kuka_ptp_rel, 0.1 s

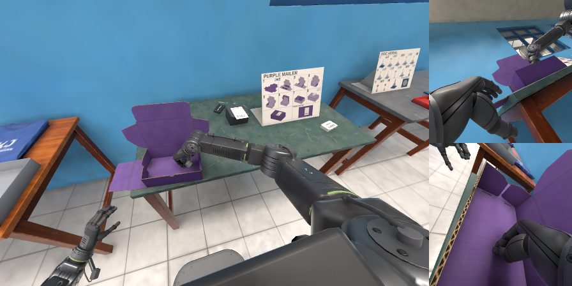R joints 57 19 -74 79 59 -56 0, 536 16 793, -6 -9 -99, 55 83 -11, 0, tips 10 39 103, 17 36 103, 4 40 104, -10 42 102, -24 44 92. L joints -8 53 -37 72 25 66 28, 398 314 753, 68 -60 -41, -41 16 -90, 66, tips 12 0 104, 18 -79 106, 3 -78 105, -11 -79 102, -23 -80 90. Torso joints 705. Base. Camera 125 -21 1375, 65 -19 -74, -27 -96 0

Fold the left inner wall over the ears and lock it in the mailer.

L: PTP_REL {A1 4.40, A2 -2.39, A3 -1.91, A4 -5.89, A5 -2.57, A6 1.98, A7 2.80}
L: GRIP(65.9)
